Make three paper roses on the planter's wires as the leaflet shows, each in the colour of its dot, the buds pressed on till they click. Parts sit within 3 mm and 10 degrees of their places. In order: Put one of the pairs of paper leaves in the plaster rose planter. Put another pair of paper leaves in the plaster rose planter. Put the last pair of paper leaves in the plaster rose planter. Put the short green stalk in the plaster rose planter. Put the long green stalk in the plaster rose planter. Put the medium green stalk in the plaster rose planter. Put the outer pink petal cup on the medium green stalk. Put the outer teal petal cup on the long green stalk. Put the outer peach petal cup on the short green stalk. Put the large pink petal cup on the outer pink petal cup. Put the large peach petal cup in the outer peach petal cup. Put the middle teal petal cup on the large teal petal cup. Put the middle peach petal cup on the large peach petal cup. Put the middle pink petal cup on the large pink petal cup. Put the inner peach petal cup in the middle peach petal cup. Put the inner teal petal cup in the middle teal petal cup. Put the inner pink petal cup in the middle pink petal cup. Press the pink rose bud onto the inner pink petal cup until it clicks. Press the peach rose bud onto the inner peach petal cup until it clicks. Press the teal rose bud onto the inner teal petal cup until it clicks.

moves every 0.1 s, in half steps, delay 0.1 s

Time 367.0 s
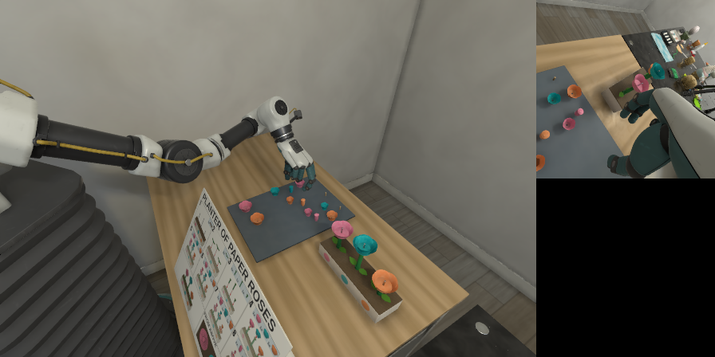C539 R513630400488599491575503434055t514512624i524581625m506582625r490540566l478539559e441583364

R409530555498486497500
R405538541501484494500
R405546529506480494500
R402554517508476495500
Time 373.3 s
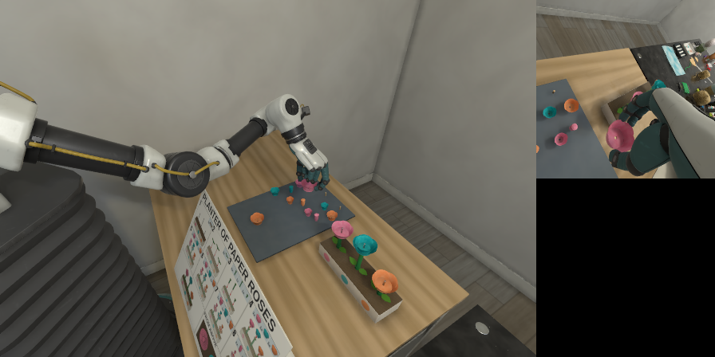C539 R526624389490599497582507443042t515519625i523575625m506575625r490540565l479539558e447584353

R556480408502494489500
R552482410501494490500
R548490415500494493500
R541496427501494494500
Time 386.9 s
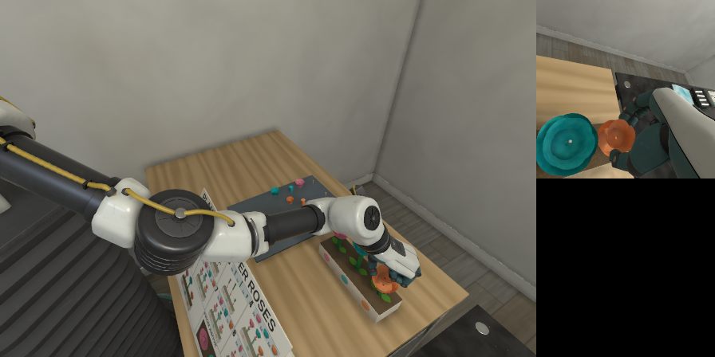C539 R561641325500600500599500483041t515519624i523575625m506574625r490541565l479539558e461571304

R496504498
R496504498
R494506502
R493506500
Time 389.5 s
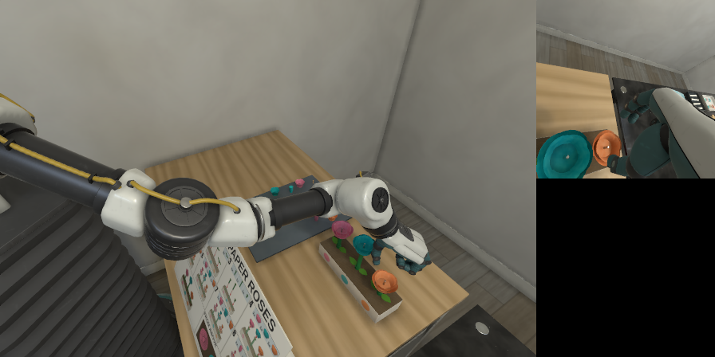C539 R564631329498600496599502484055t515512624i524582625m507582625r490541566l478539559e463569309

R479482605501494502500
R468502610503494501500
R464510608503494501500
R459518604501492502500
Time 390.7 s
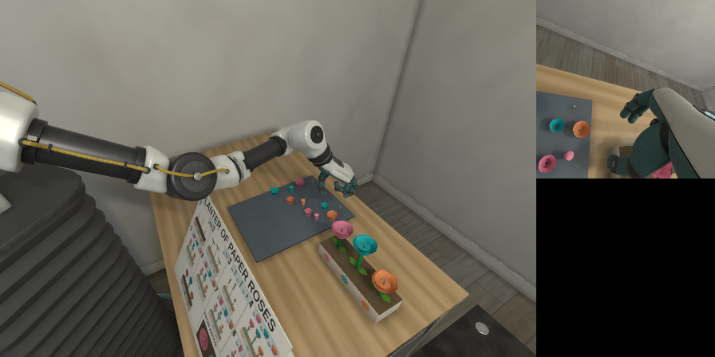C539 R541635392493600495600506499055t515512624i524582625m507582625r490541566l478539559e452581349

R429510585497492507500
R426508585496490505500
R424510581495490503500
R419516577497488502500
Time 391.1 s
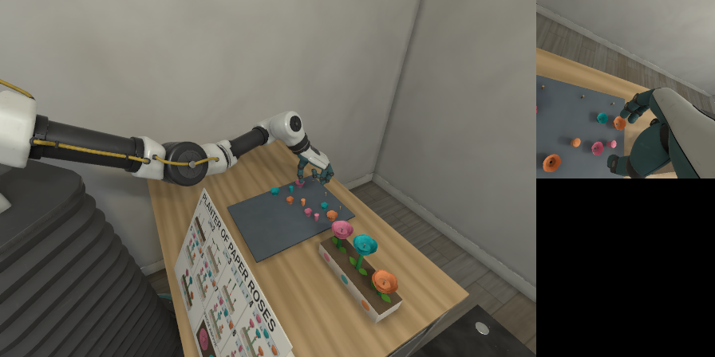C539 R527638410490599492599510505055t515512624i524582625m507582625r490541566l478539559e444582361

R416524572499488498500
R414536562502486496500
R414544552505484492500
R424552534511482491500
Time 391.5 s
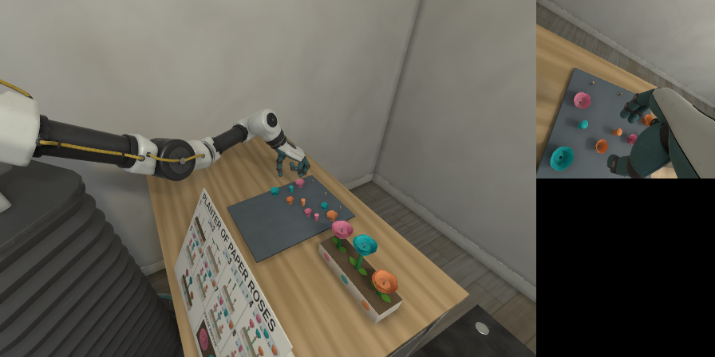C539 R510644426491599490599510514055t515512624i524582625m507582625r490541566l478539559e434585369

R437554521515482490500
R459544507514486491500
R479528501510490494500
R492518498
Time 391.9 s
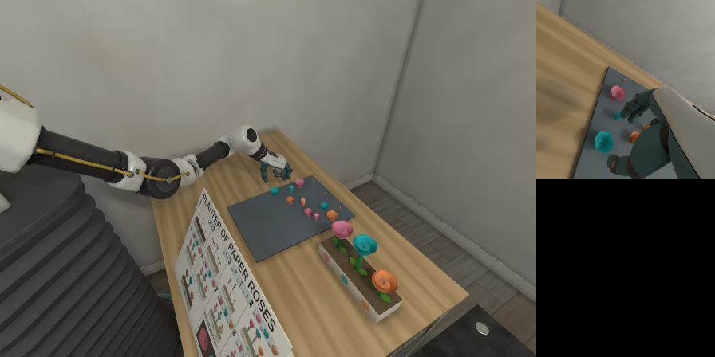C539 R498655432499600498597502526055t515512624i524582625m507582625r490541566l478539559e425595364

R497512499
R499506498
hold
hold
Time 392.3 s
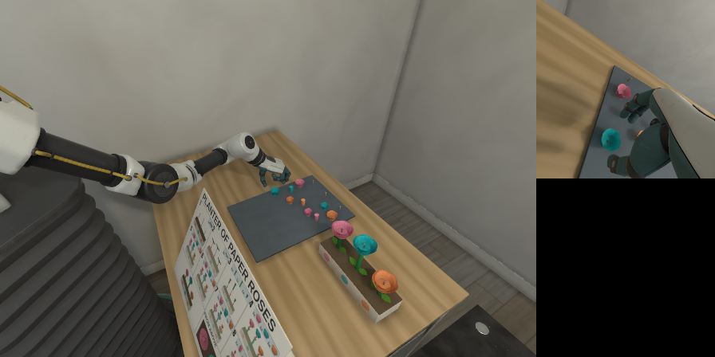C539 R497659432500600500596500528055t515512624i524582625m507582625r490541566l478539559e424596363

hold
R497496499
R497498499t500506500i500495500m500495500
R497508499
R498520497i500495500m500495500
R498530497t500504500i500499500m500499500r500500499
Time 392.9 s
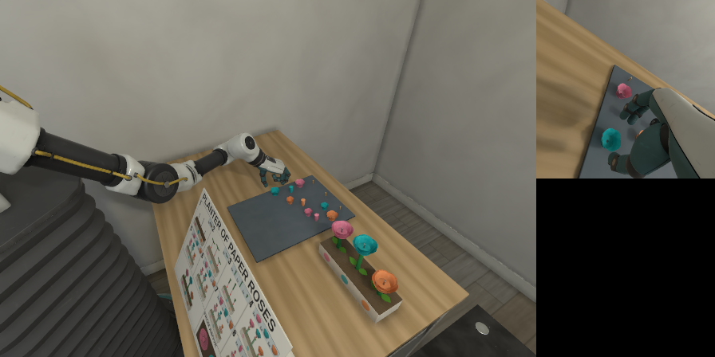C539 R497660432500600500596500528047t515516624i524578625m507578625r490541566l478539559e424596363

R499532498t500499500r500499500
R497524499t500502500i500498500m500498500r500500499l501500499
R497514499t500499500i500499500m500499500r500500501l501500500
R497502499
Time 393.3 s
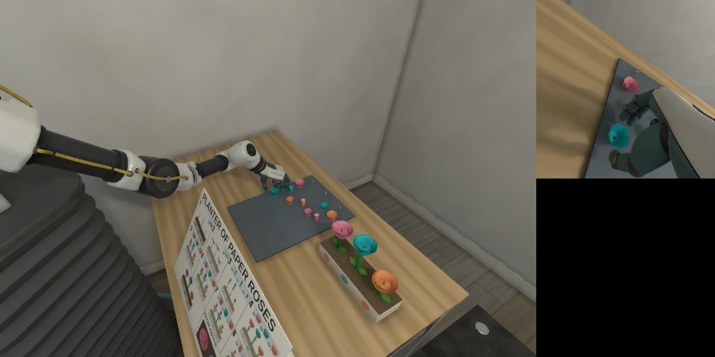C539 R497667431500600500596500528044t515518624i523576625m507576625r490540566l479539559e424594365

hold
hold
hold
hold
R501498497
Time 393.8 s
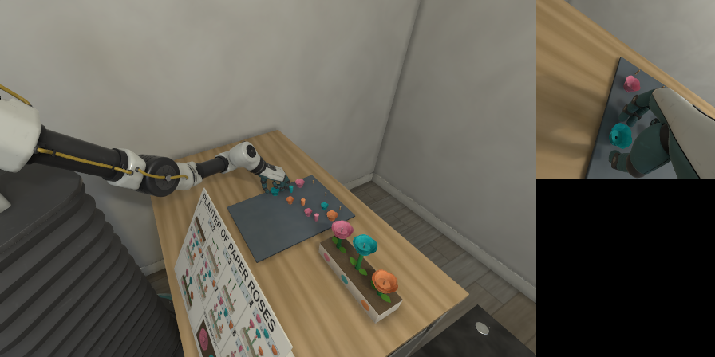C539 R497667432500600500596500528043t515518624i523576625m507576625r490540566l479539559e424594366

hold
hold
hold
Rt500505500i500495500m500496500
hold
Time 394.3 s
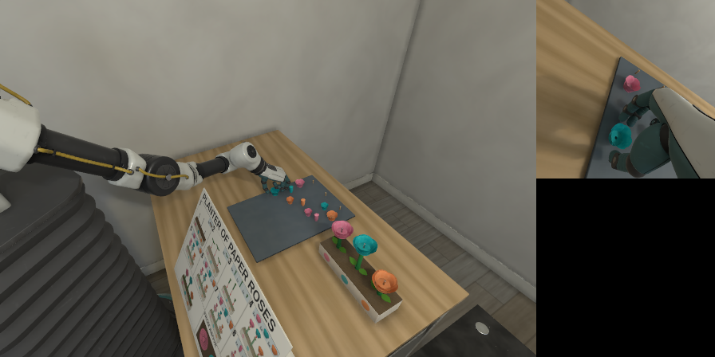C539 R498668431500600500596500528043t515518624i523575625m507575625r490540566l479539559e424593366

Ri500495500m500496500
Rt500501500i500499500m499500500
Rt500503500i500498500m500499500r500500498l500500499
Rt500502500i500499500m500498500r500500499l500500501
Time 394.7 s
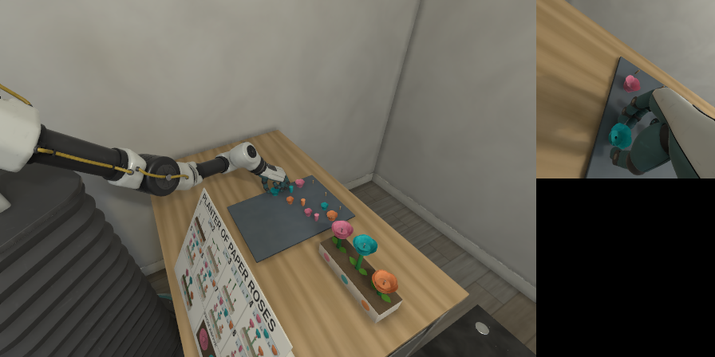C539 R498668431500600500596500528034t515522624i523570625m506572625r490540566l479539559e424593366

Rt500503500i500498500m500498500l500500499
Rt499500500i501500500m500501500r500500501l500500501
Rt500503500i500498500m500499500r500500499l500500499
Rr500500498l500500498
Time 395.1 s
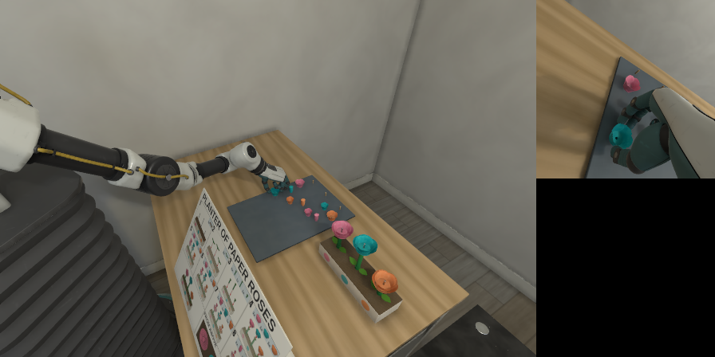C539 R498668431500600500596500528031t515524624i524569626m506571625r490540566l479539559e424593366

Rt500504500i499497500m500498500r500500497
Rm500498500l500501498
Rt500502499
hold
Ri500499499r500500501l500500501
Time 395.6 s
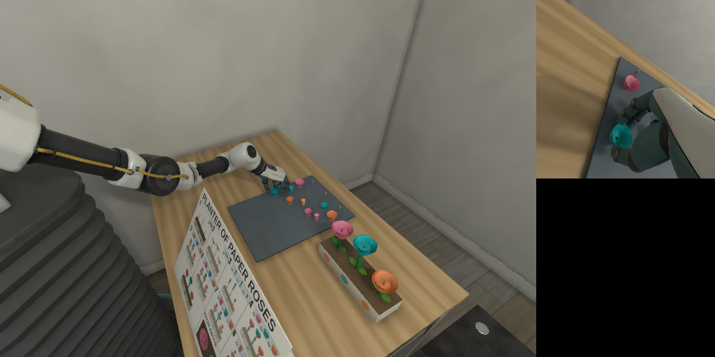C539 R498668431500600500596500528029t515525625i523568626m506570625r491540563l479540557e424593366

R497494499t500501500
R500486500
R501472502
R511450507497504499500r500500501l501499501
